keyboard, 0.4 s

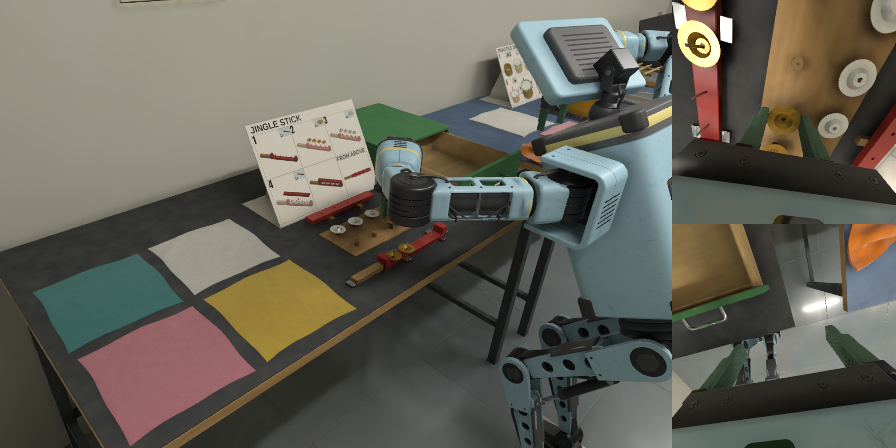R 708 519 1553, 0 100 0, 76 0 65, 110. L 181 709 1240, 0 100 0, -69 0 72, 42. Base. Camera 749, 2 51 86, 100 -3 0

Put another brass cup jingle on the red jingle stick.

L> d14 r30 s17 x5
